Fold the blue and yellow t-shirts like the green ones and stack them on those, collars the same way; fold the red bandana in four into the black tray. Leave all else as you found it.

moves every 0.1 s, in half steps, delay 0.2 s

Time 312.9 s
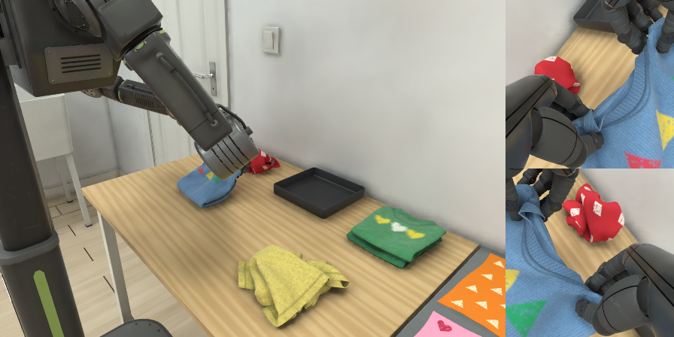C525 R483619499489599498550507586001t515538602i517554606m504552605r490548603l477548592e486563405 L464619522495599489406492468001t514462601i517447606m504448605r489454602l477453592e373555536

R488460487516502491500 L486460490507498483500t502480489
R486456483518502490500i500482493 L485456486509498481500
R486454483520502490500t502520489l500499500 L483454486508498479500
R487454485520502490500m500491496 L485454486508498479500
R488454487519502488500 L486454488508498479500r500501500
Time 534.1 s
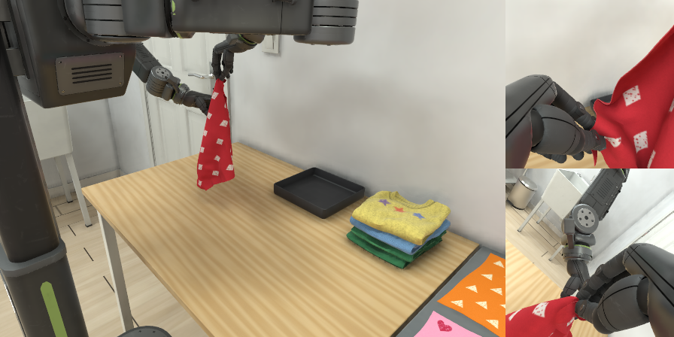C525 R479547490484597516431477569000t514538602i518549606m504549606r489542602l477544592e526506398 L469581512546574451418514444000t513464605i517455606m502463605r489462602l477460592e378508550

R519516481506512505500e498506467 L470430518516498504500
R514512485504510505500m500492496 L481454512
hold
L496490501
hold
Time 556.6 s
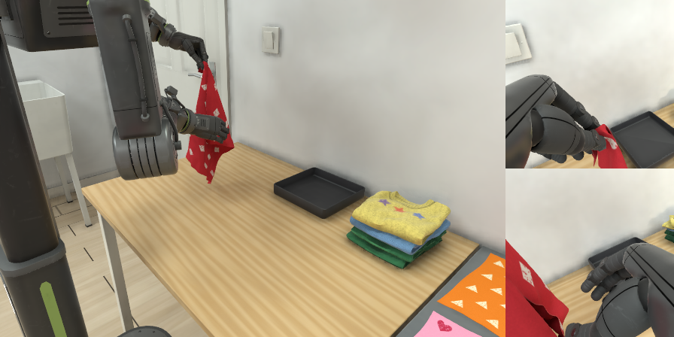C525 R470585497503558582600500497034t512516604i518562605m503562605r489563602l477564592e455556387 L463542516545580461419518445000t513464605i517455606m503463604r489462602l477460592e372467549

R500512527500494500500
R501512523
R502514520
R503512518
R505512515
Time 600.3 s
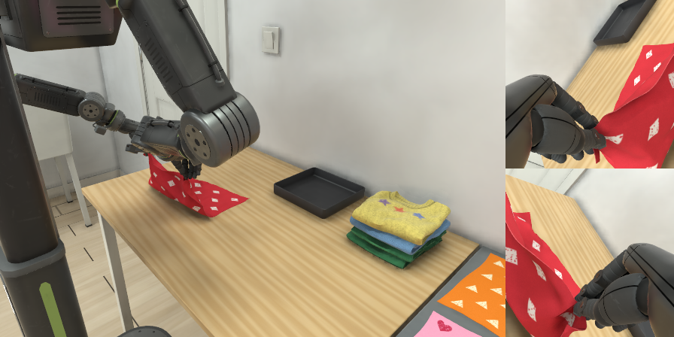C525 R454606467512598517536480591000t514538605i518544606m504539606r490538603l477540592e486546382 L417606507518598511406521472000t514463605i518454607m503464604r489462602l477460592e324535477

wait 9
R499500496 L499500498500498500500
R496500495 L497498497
R491498490499502498500 L492498494
R485496486 L485496492501498502500
R480494481499504498500 L480494489501496502500
R476494478497504499500 L475494487501494504500
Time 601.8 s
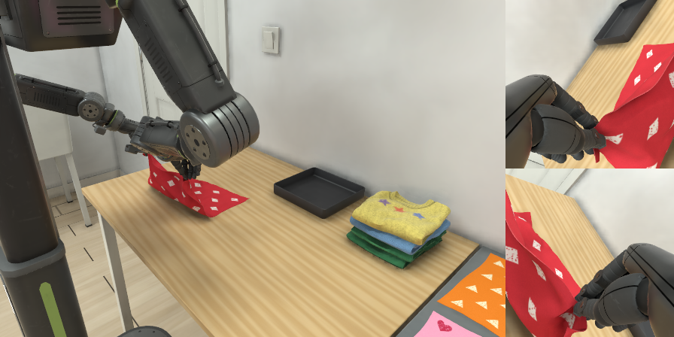C525 R454606467512598517536480591000t514538605i518544606m504539606r490538603l477540592e486546381 L417606507518598511407521471000t514463605i518454607m503464604r489462602l477460592e323535476

R473492475497506499500 L472492485
R470492472497506499500 L472492484503494503500
R468492470497506499500 L470492484503494503500
R468492470496506499500e462510472 L470492484503494503500
R468492472497506499500e457510469 L470492484501494504500
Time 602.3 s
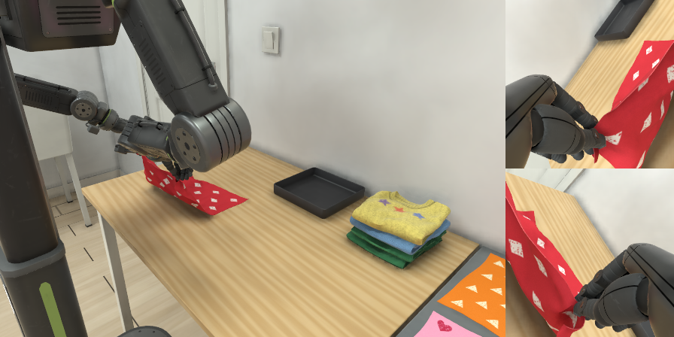C525 R449605463514598515539480590000t514538605i518544606m504539606r490538603l477540592e482547379 L412604505516598512407519468000t514463605i518454607m503464604r489462602l477460592e321532471

R471492473497506499500e456510467 L472492485501494502500
R474494477497506499500e462508472 L475494487501494502500
R479494479e465506475 L480494489
R485496486e470502478 L485496492
R490498488e475502480 L490498495501498502500
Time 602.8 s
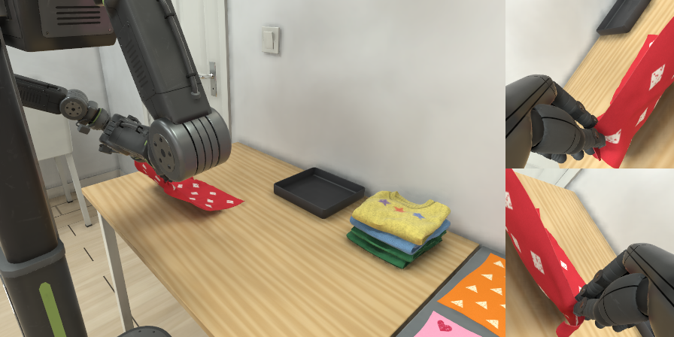C525 R444603458515598513542482589000t514538605i518544606m504539606r490538603l477540592e475549374 L407603502514598514408518465000t514462605i518454607m503464604r489462602l477460592e318529465

R496500493499502498500e483500486
R499500496 L497500499
hold
hold
hold
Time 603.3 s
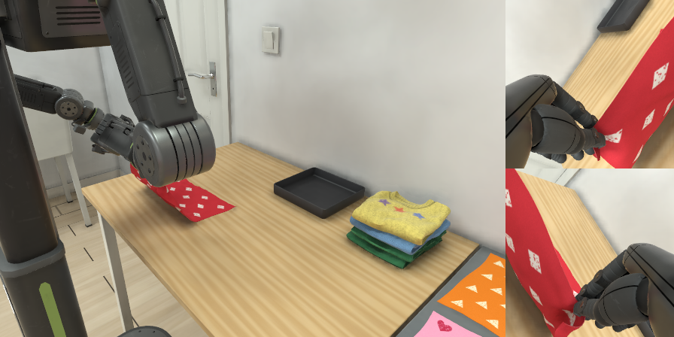C525 R441603455516598512543482588000t514538605i518544606m504539606r490538603l477540592e471549371 L404602501513598514409517463000t514462605i518454607m503464604r489462602l477460592e318527462

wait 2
R515504516495500504500e497502505 L509504508499500504500
R528510531491500505500e495506512 L518510517497500509500
R541514544488502508500e499508523 L525514526495498512500
R544514549488502508500 L528514529494498514500
R546514548487502506500 L533514532494498514500
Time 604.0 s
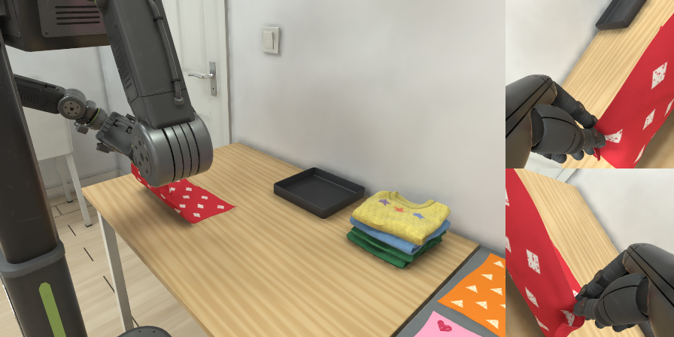C525 R442603457515598510544485589000t514538605i518544606m504539606r490538603l477540592e470549372 L405603502511598514408516463000t514462605i518454607m503464604r489462602l477460592e318529463

R544514547487500506500 L535512533494498514500
R543512543487500506500 L538512534494500514500
R542512541486502509500 L538512536494500514500
R540512540486502509500 L538514536494500514500
R540514540487502506500 L539514538493498513500
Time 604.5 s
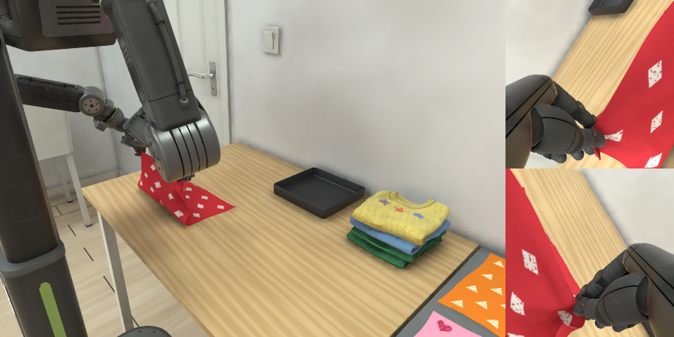C525 R452607467510599500545496589000t515538605i518544606m504539606r490538603l477540592e472551379 L412606508500600510408504462000t514461605i518453607m503464604r489462602l477460592e325536470

R539518538487502506500 L538518536493498513500
R537522537485502507500e520500550 L538522534494498514500i498521491
R538526536485500507500 L538526534494498514500
R537530537486500509500 L535530533494500514500
R536532535486502509500 L535532533492500515500
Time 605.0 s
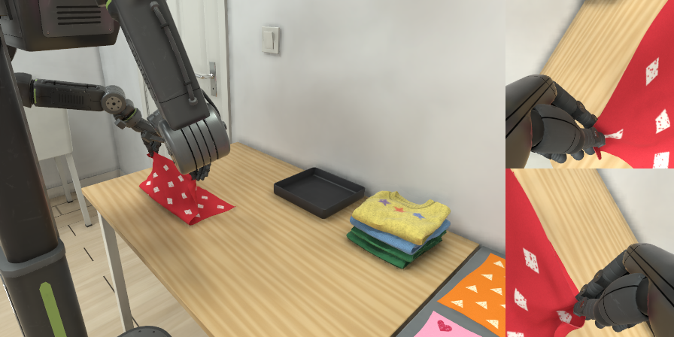C525 R459611474505599490546506588000t515538604i518544606m504539606r490538603l477540592e475552387 L419610515491599505408494461000t514461605i518453607m503464604r489462602l477460592e334543478

R533534534486502509500 L533534532493498517500
R530536530485502507500 L532534528493498517500
R530538528485502507500 L529536527494498514500
R527538525485502507500 L526538523494498514500
R524540524485502507500 L524540522494498514500
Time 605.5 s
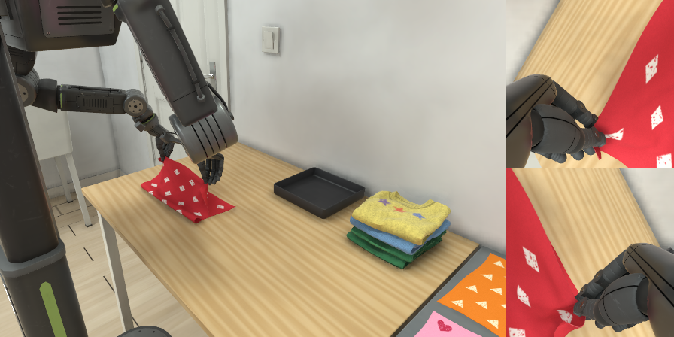C525 R466617481499598480546518587000t515538604i518544606m504539606r490538603l477540592e478551398 L426617522480598500410482461000t515461605i519453607m503465604r489462602l477460592e346549485

R522540523486502509500 L523540520494498514500
R522540523486500509500e505490557 L520540519494500514500
R519538519485500507500e505488555 L520538517494500514500
R517536516487502506500e502488554 L517538514496500514500
R513536515489502505500 L514536510495498512500
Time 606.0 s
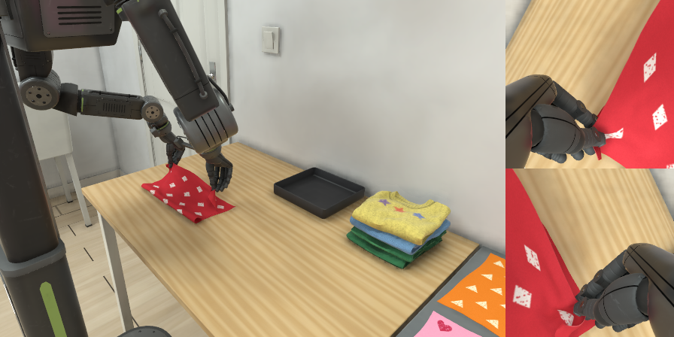C525 R471626485494595470546529584000t515538604i518544606m504539606r490538603l477540592e477551408 L430625526470595496413471461000t515461605i519453607m503465604r489462602l477460592e357552490

R512534511489502505500 L511534509495498512500
R510534512489500505500 L509534510495498512500
R509532510489500505500 L509532508495500512500
R508522506 L506522505
hold
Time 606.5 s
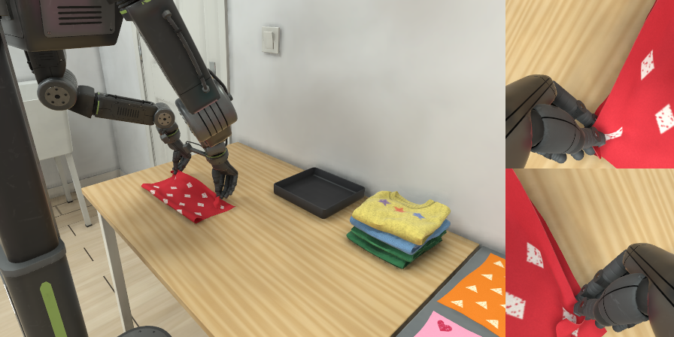C525 R473633488490592462545538581000t514538604i518544606m504539606r490538603l477540592e476549418 L432633528462592492416462461000t515461605i519453607m503465604r489462602l477460592e367554493

hold
L499500498
hold
hold
hold
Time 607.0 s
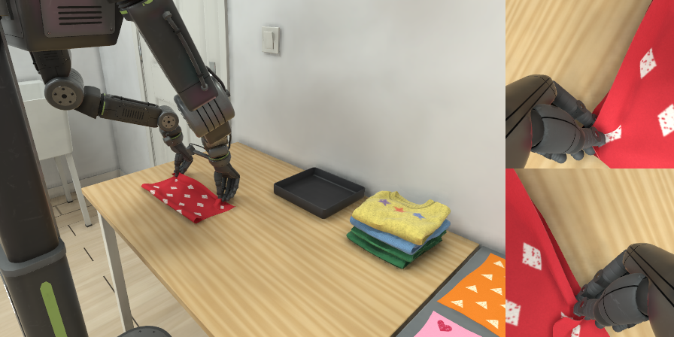C525 R474635488488591460544541580000t514538604i518544606m504539606r490538603l477540592e475548422 L433635529459591491417459462000t515461605i519453607m503465604r489462602l477460592e371554495

hold
hold
L499498498
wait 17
R499500503511500495500 L504500499505500490500
R498502507520498490500t501517491i499489495m499498497r499505500l499504500 L508500500509502481500t500483491i498514494m501498499r500495501l499496501
R499502509527498487500t499498498i500505500m498512501r499512501l497515501 L508500500512502471500t499503498i499498499m499487502r499489501l498487501
R500500506531498484500t498482500i500514500m499518500r499518500l499522500 L506498500513502469500t498519500i499489499m500477502r500480501l499481500
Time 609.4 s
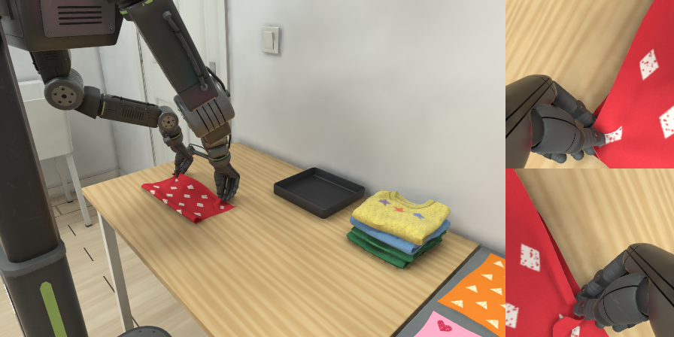C525 R474635489490592462545538581000t514538604i518544606m504539606r490538603l477540592e475548422 L434635529461592492416462461000t515461605i519453607m503465604r489462602l477460592e371554494

R499496504533498484500t498479500i499516499m500517500r500517500l500518500 L504498501515502466500t498522500i498484499m500480501r500482499l501482499
R501496502533496484500t499480501i499514499m501513499r501512499l502509499 L504496501515504466500t498521501i498487499m501485500r501487499
R501496502533496486500t500491500i499506499r501507499l502504499 L504496501515504466500t499509500i499494499l501494499
R501496502533496486500t500498500m500504500 L504494501515502468500i500500499
R501494504529498487500 L504494501514502471500i500501500
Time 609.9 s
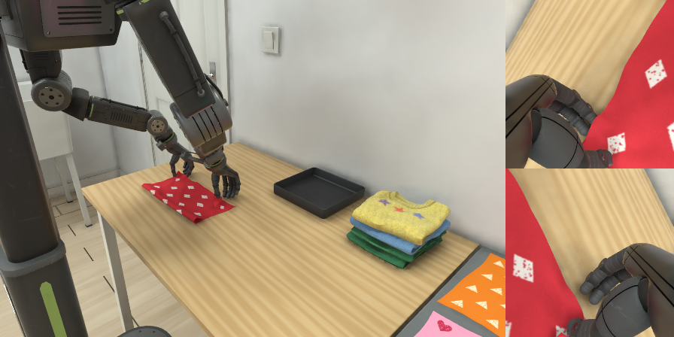C525 R475635491501598481546516587028t513518604i518561605m504558605r489559602l476561592e474550415 L436635530482598501409484461029t512482604i517438606m503441605r489441602l476439592e364554491

R501494504524498488500 L504494501511502476500
R504496505516498491500 L507496502507502483500
R504498505 L507498502
hold
R503498501502500499500
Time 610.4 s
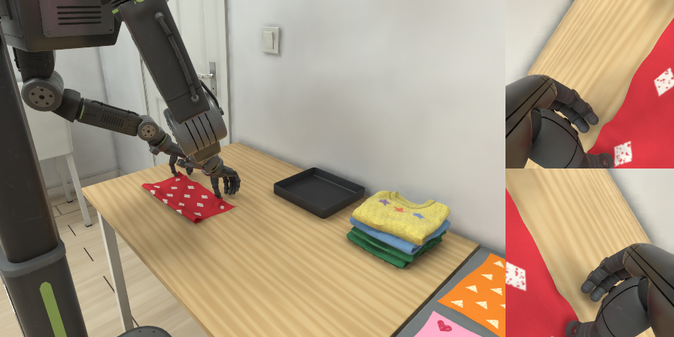C525 R476635493509600498545498589030t513518604i517561605m503561605r490561602l477563592e472552409 L437634531499600509408502462031t512482604i517439605m504439605r490439602l476437591e360553489

L502498499
hold
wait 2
R496494501496500501500 L499488498
R492488502491500505500 L501476497
R487484504489502505500 L501468496
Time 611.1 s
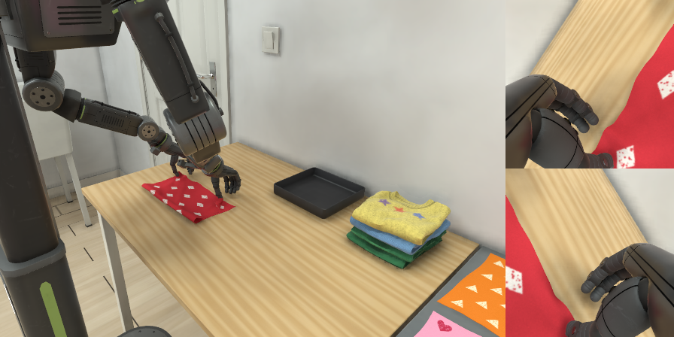C525 R476634493509600499545497589030t513518604i517561605m503561605r490561602l477563592e472552409 L438634531500600509408503462030t512482604i517439605m504439605r490439602l476437591e360553490

R484482503487502506500 L503466495500502500500m500499500r500499500l501499500
R481486500 L505466490500514500500
R480490496495500504500 L507470487498526501500t500501500i500499500m500498500r500498500l500498500
R479494492 L507472483496536501500
R476496489 L506476479494542502500t500502500i500498500r500498500
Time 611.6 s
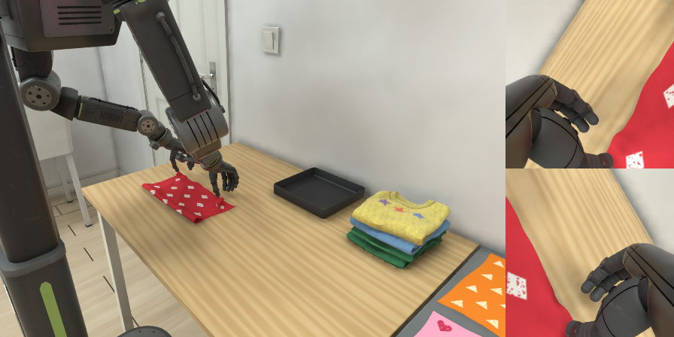C525 R474632494507600493546503589030t513518604i517561605m503561605r490561602l477563592e473552411 L439630531500600509407503462031t512482604i517439605m504439605r490439602l477437591e357553490

R475498487e498502492 L507478477492544502500l500499500
R475498487 L507478477492546502500t500502500i500498500m500499500r500498500l500498500
R477500486 L507478477492546502500r500499500
R479502488 L507478477494546502500t500502500i500498500m500498500r500499500
R484504488 L507476477494544502500r500499500
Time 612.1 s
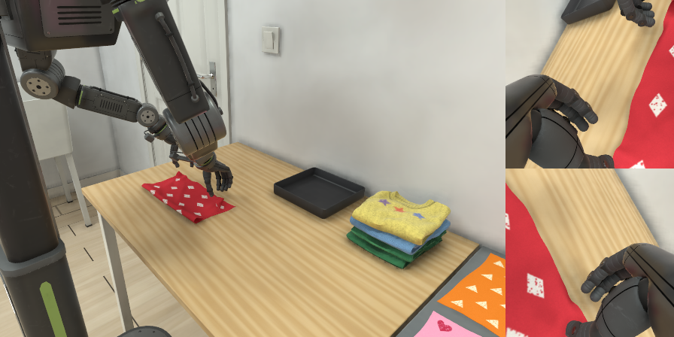C525 R469631492505600492546505589030t513518604i517561605m503561605r490561602l477563592e472552409 L441624527501600506401501489034t512484604i517437605m504437605r489436602l477435591e354547504

R489506491 L507476477494544502500t501502500i500498500m500498500r500498500l500499500
R493508492 L507476477492544502500
R496510493 L508478479492544502500l500499500
R498508494 L505482484494532502500
hold
